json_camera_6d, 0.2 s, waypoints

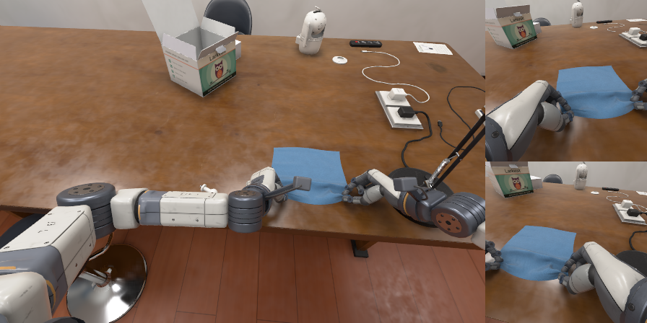R 267 87 569, -53 44 72, 20 -76 62, 0, tips 18 38 122, 17 53 123, 6 44 64, -9 41 58, -22 41 52. L 103 83 572, 53 45 72, 16 78 -61, 0, tips 18 -39 122, 17 -54 123, 7 -44 64, -9 -41 57, -21 -41 52. Camera 514, 0 -61 -79
{"right": {"position": [0.267, 0.087, 0.569], "rotation": [-0.823, -0.473, -0.316, 0.202, -0.762, 0.615], "gripper": 0.000, "thumb": [0.018, 0.038, 0.122], "index": [0.017, 0.053, 0.123], "middle": [0.006, 0.044, 0.064], "ring": [-0.009, 0.041, 0.058], "little": [-0.022, 0.041, 0.052]}, "left": {"position": [0.103, 0.083, 0.572], "rotation": [0.836, -0.433, -0.337, 0.158, 0.779, -0.607], "gripper": 0.000, "thumb": [0.018, -0.039, 0.122], "index": [0.017, -0.054, 0.123], "middle": [0.007, -0.044, 0.064], "ring": [-0.009, -0.041, 0.057], "little": [-0.021, -0.041, 0.052]}}

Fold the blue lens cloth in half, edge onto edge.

{"right": {"position": [0.267, 0.090, 0.573], "rotation": [-0.824, -0.473, -0.311, 0.202, -0.759, 0.619], "gripper": 0.000, "thumb": [0.017, 0.045, 0.120], "index": [0.018, 0.047, 0.120], "middle": [0.006, 0.045, 0.063], "ring": [-0.010, 0.042, 0.057], "little": [-0.021, 0.041, 0.051]}, "left": {"position": [0.103, 0.084, 0.576], "rotation": [0.839, -0.432, -0.329, 0.161, 0.776, -0.609], "gripper": 0.000, "thumb": [0.017, -0.047, 0.120], "index": [0.018, -0.048, 0.121], "middle": [0.007, -0.045, 0.063], "ring": [-0.010, -0.042, 0.056], "little": [-0.021, -0.041, 0.051]}}
